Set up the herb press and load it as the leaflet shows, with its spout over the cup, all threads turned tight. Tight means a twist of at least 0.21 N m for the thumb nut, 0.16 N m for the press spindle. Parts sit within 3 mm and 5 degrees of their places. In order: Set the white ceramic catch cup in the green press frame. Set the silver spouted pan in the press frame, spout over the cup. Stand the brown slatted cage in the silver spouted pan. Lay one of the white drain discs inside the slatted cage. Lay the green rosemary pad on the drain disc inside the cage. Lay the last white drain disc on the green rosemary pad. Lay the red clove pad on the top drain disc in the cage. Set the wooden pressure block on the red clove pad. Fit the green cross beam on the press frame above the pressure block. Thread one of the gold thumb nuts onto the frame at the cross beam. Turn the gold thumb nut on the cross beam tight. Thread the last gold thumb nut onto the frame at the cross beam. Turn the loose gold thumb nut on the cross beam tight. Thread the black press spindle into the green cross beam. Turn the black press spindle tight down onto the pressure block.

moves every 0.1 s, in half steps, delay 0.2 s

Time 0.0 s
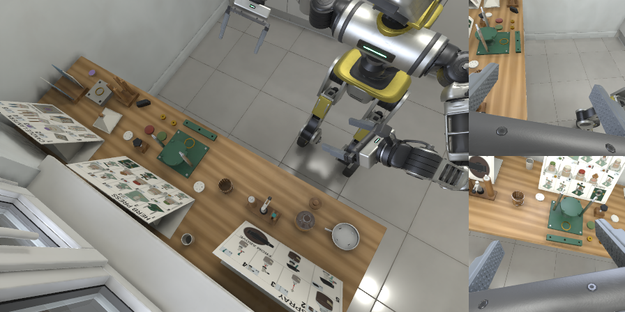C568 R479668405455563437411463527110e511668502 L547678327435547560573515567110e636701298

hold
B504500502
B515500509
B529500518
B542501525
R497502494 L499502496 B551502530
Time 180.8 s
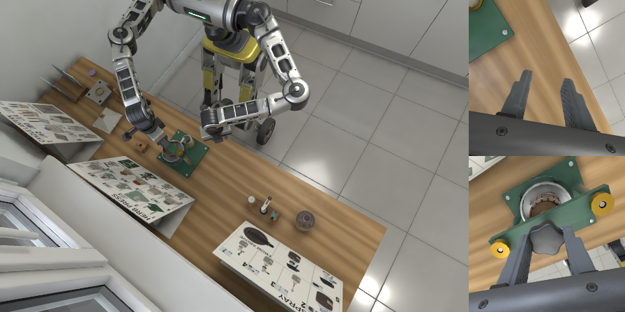C568 R396731353500600500448500585038e378668423 L450746360497599513597500523036e523687367

R500500500500572500500
R500502500500572500500
R500502500500562500500
R500502500500554500500
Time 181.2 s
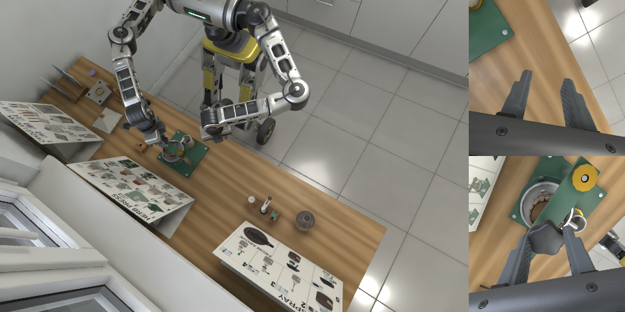C568 R396731353500600500496500600038e378668423 L451746360497599513597500523036e523687367

R500502500500548500500
R498504501500540500500
R498504501500524500500
hold
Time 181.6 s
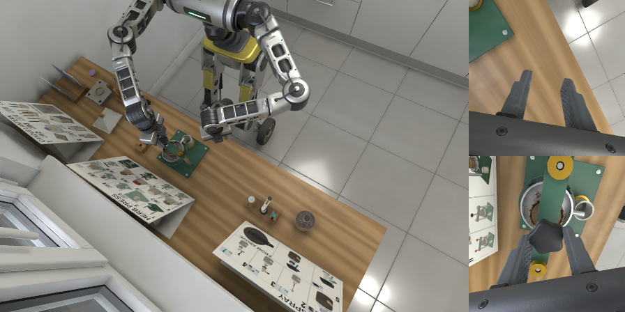C568 R396731353500600500524500597038e378667423 L451746360497599513597500523036e523687367

hold
R498504501500504500513
hold
hold
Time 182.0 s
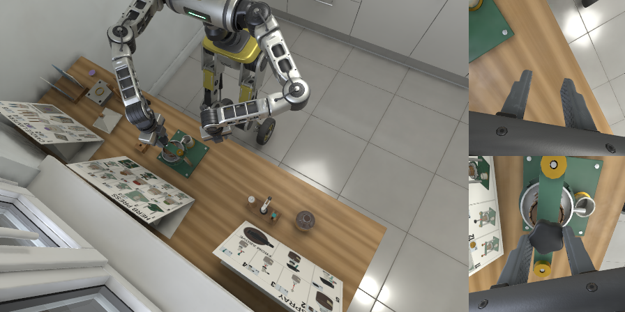C568 R396731353500600500527500596050e377667423 L451746360497599513597500523036e523687367

hold
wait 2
R497482502501498502500
R489464506502494503500
R466464518502484506500e477464515
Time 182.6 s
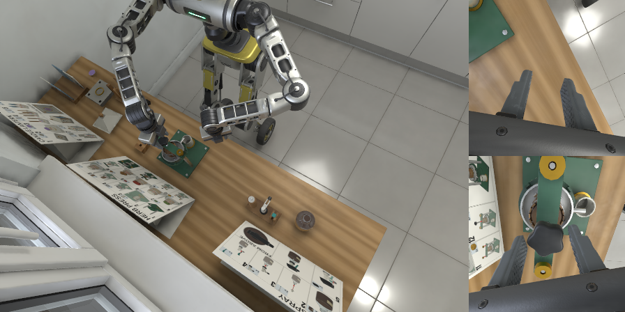C568 R396730354500600500528500596050e377666423 L450746360497599513597500523036e523687367

R440476531501474512500e455462524
R427484536501468514500
R426490539501468514500
R426494539501468514500
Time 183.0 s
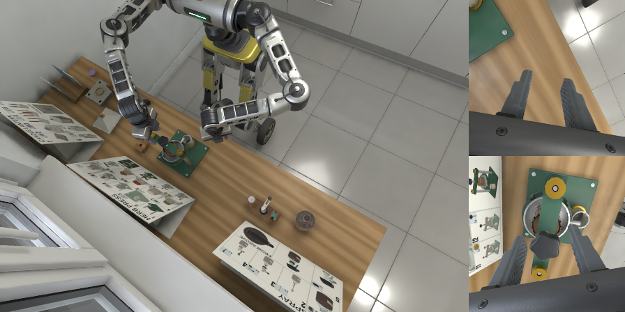C568 R387724358493600500514501599050e369659428 L450746360497599513597500523036e523688367

R425494537501470514500
R425496537499470516500
R425498537499470516500
R426498534498468514500
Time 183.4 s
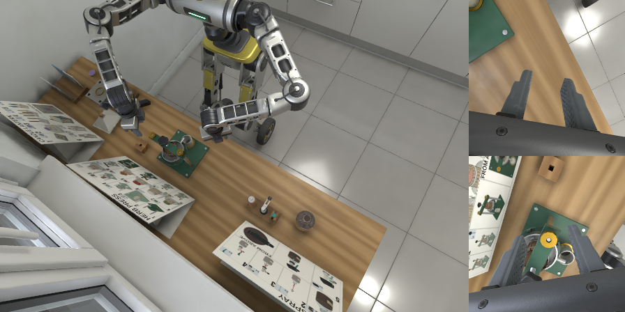C568 R368723368481598497486500599050e357654437 L451746360497599513597500523036e523688367

R427498536497468515500
R427498536495470514500
R428498535494470512500
R429498532494470512500
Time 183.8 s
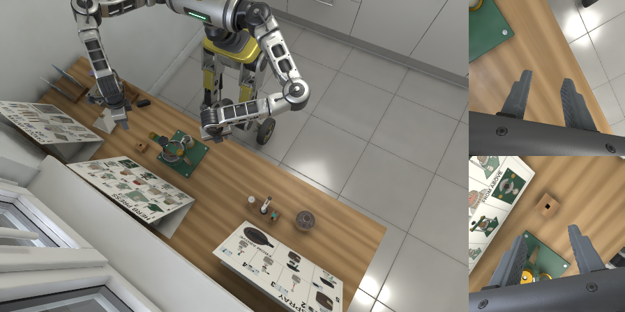C568 R354722375473596490465500594050e346652449 L450746360497599513597500523036e523688367

R433500531494472512500
R447500526494478509500
R463498518496484508500e484496535
R482500509498492504500
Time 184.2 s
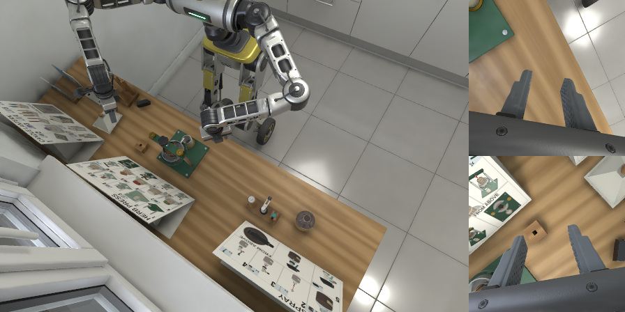C568 R339722382468592479446500584050e338652462 L450746360497599513597500523036e523688367

R494500502
hold
hold
hold
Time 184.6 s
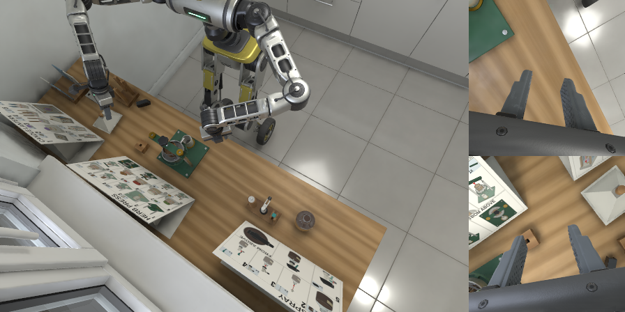C568 R335722384467591476441500581050e337652465 L451746360497599513597500523036e523688367

hold
hold
hold
hold
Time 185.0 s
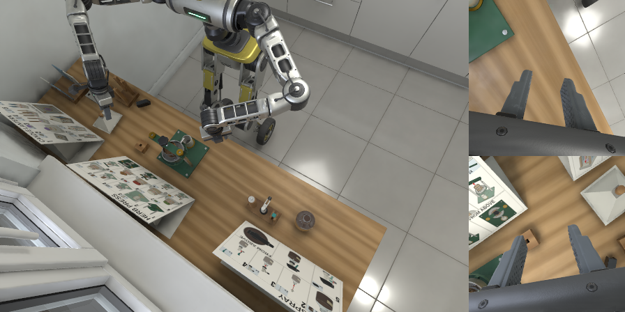C568 R335722384467591476441500581050e337652465 L451746360497599513597500523036e523688367

hold
hold
hold
hold
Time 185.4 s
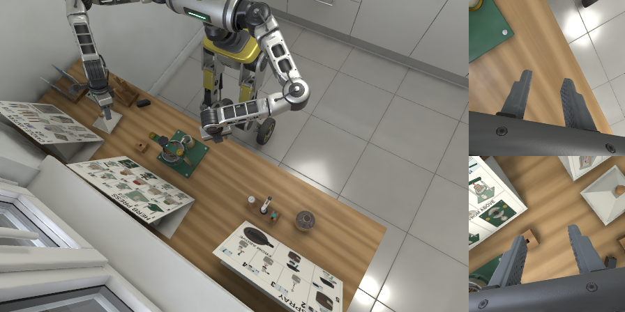C568 R335722384467591476442500581050e337652465 L450746360497599513597500523036e523688367

done
